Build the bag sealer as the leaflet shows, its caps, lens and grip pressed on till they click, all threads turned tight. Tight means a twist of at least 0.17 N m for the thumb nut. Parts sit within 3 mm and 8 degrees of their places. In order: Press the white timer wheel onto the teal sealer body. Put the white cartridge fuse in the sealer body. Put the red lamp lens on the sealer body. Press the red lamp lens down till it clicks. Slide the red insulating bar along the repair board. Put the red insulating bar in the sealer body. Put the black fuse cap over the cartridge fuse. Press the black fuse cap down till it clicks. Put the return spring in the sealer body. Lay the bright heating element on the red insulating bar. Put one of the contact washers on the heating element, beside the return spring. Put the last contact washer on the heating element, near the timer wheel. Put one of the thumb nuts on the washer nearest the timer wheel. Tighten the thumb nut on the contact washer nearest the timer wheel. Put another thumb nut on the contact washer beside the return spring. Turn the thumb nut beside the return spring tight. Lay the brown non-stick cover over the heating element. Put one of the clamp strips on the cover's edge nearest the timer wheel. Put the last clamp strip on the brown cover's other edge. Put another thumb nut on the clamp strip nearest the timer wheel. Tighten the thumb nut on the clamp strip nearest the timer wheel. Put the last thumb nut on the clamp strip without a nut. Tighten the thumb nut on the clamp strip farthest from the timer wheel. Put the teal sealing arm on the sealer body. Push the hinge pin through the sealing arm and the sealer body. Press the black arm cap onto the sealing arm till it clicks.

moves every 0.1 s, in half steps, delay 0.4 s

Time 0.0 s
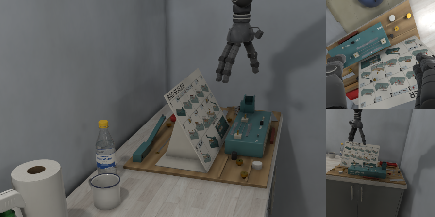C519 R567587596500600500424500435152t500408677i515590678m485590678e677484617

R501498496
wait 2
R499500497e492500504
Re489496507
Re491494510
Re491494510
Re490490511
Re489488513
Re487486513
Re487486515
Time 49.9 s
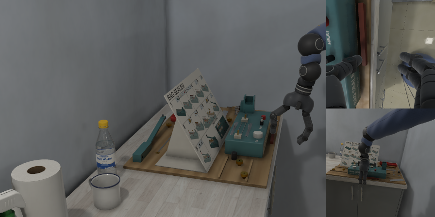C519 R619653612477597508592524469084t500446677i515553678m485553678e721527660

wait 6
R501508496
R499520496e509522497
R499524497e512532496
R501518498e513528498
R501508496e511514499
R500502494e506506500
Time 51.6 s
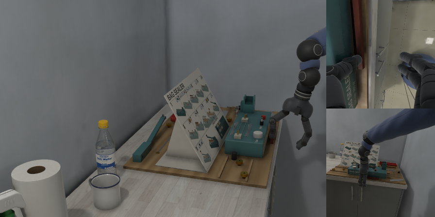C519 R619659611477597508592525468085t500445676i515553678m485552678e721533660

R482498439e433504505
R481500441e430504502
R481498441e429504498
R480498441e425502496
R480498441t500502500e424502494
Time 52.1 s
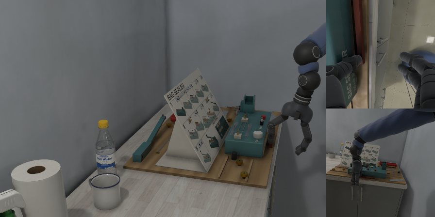C519 R614659599477597508592525468084t500446676i515553678m485552678e705533662

R481498441e425506490
R481498441e424506488
R481498441e423504485
R480498441t500502501e420504482
R479500443t500501501e420504480
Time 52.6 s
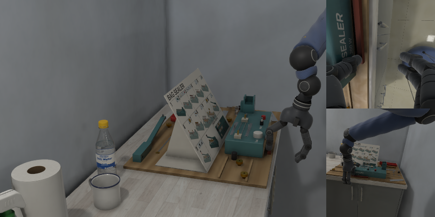C519 R609659584477597508592525468085t500445676i515553678m485552678e682533661

R483498444500498500500e427502478
R485498451
R487500462
R495498477
hold
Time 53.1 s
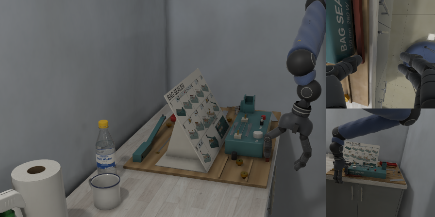C519 R603659567476597508592525468084t500446677i515553678m485552678e658534655

hold
R501500498t500502500
R498496499
R495480503497500495500t500502499
R486466510497500489500t500504499i500496500m500496500
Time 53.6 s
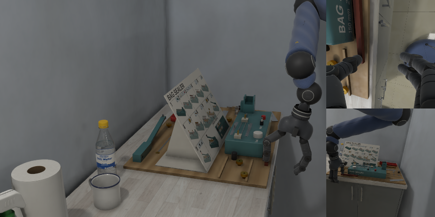C519 R601659561476597508592525469084t500446677i515553678m485552678e645534651

R466466527495498477500t500510492i500488491m500488491
R450474538491496470500t500512488i500488490m500488490
R453484535490496473500t500512485i500487484m500487484e506470500
R467492523494498481500t500512489i500488489m500489489
R484494511497498491500t500508493i500489493m500489493
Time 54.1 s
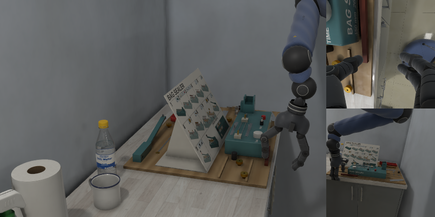C519 R599655563482598506593519469079t500449676i515551678m485551678e646531651

Ri500490497m500490497
R501496498500500500500t500502499i500488499m500489499
Rt500503500i500489500m500489500
Rt500506501i500495500m500495500
Rt500509500i500496500m500496500
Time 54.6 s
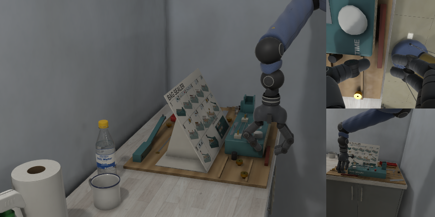C519 R590652570500600500596500471040t500468659i515530661m485530661e646523651

Rt500502499i500498499m500498499
Rt500506497i500493497m500493497
Rt500504500i500499500m500499500
Ri500501501
Rt500501500i500500501m500500501
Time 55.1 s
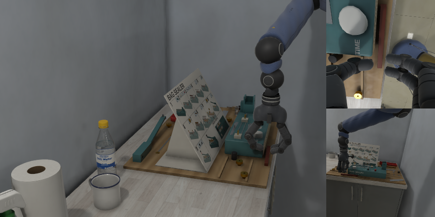C519 R590652570500600500596500471023t500474659i515519660m485520660e646523651

Rt500506497i500495498m500495498
Rt500501500i500501500m500501500
hold
Rt500498502
hold
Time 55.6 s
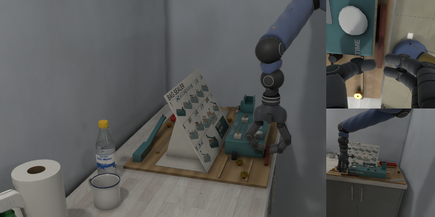C519 R590652570500600500596500471014t500479658i515516660m485517660e646523651

hold
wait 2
R501518498
R501534498
R501536498
R501528496
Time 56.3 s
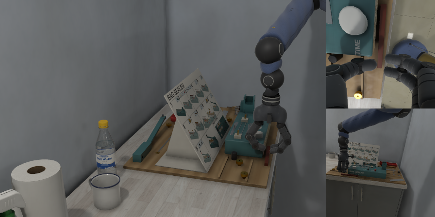C519 R590652570500600500596500471015t500480658i515518660m485518660e646523651

R501516496
hold
hold
Rt500505500i500496500m500496500
Rt500506500
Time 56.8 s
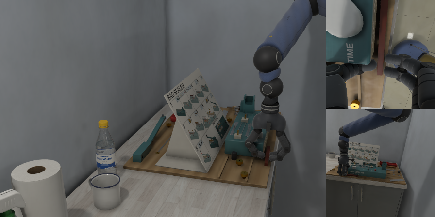C519 R590660570500600500596500471015t500480658i515518660m485518660e645529651

Ri500495500m500496500
Rt500504500i500495500m500496500
Rt500498500i500500501m500499500
Rt500501499i500499499
Rt500503497i500497498m500498498
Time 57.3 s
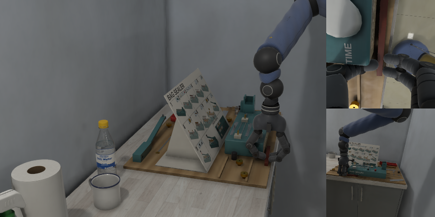C519 R590660570500600500596500471009t500484658i515515660m485515660e645530651

Rt500506497i500495497m500495498
Rt500506497
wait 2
R499478496
R499454496
R499428497e514448502
R500410500e520436502
R492402512e528434503
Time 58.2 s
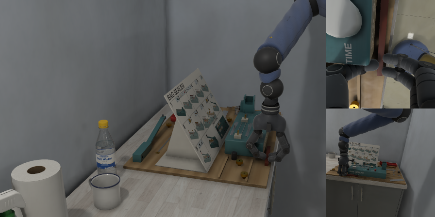C519 R590660570500600500596500471006t500485659i515513660m485513660e645530651

R482408530e538440506
R465436556501502498500e537462508
R453468577e540484513
R448496586500504500500e532500511
R449510584
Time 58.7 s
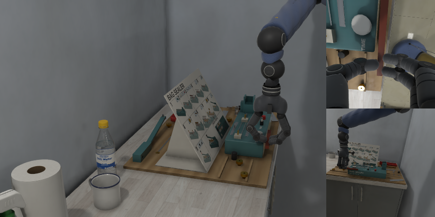C519 R589641571499600500596501471006t500485659i515513660m485513660e649516651

R457520572502502501500
R467524556502502501500
R477524539
R486518523
R493508508
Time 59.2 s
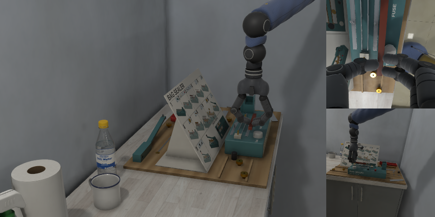C519 R579634589500600499595500469006t500485659i515513660m485513660e657511653

R498500499
hold
hold
R499500497499500496500
R499502497497500489500e475496492
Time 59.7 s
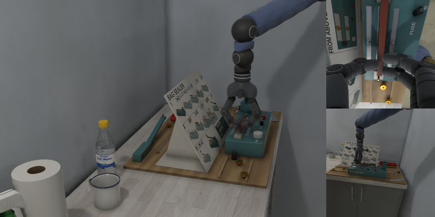C519 R571640602500600499595499468006t500485659i515513660m485513660e657515654

R497502497494500485500e466490487
R496502499494500485500e463486484
R498506499497500489500
R501510498500500494500
R501512496
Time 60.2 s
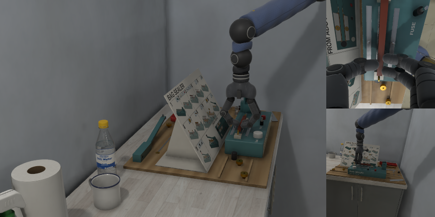C519 R571640602502600499595498468006t500485659i515513660m485513660e654514653

R499510497501500503500
R499504497503500505500
R499500497502500507500
R501498496502500507500
R501498496504500508500
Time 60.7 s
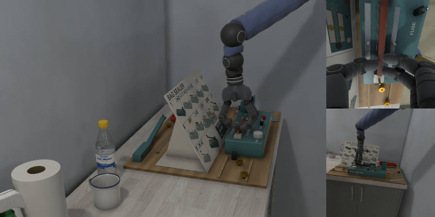C519 R571643602512599496594487468006t500485659i515513660m485513660e648513650

R501498496504500508500
R501496496501500509500
R501496496501500509500
R503498499504500508500
R501498496504500508500
